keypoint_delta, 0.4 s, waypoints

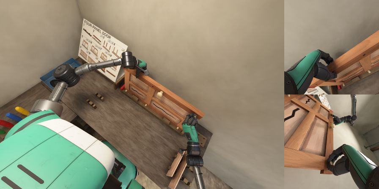R 369 642 235, 60 -1 80, -76 -34 56, 5, tips 15 35 124, 24 54 125, 6 56 125, -10 40 66, -21 39 59. L 60 634 503, 1 100 1, -60 1 -80, 26, tips 12 -24 127, 23 -65 124, 6 -65 123, -10 -40 61, -21 -40 55. Base. Camera 964, 10 87 49, 99 -12 0

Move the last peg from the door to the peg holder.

R495499494497499503505503498t501511496i499496499m500494497r500500495l501501495 L500500500509500513491500488t500491499i500504499m499504499r500500500l500500500 B500500500
